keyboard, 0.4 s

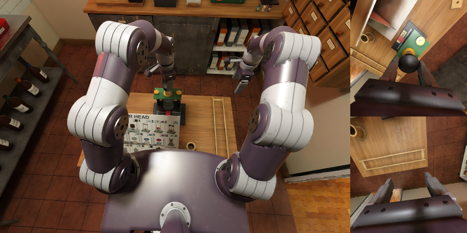R 312 619 500, 0 100 0, 5 0 100, 83. L -40 610 491, 0 100 0, -42 0 91, 51. Base. Head 3 63. Camera 932, 0 89 45, 100 0 0

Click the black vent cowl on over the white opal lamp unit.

L> d1 f12 w2 x10
